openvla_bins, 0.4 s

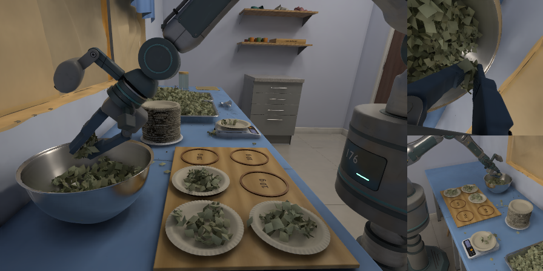R -259 26 474, -71 69 14, -66 -59 -46, 12. Base. Camera 342, 3 -94 -33

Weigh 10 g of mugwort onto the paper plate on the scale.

124 115 124 106 133 156 33 128 128 128
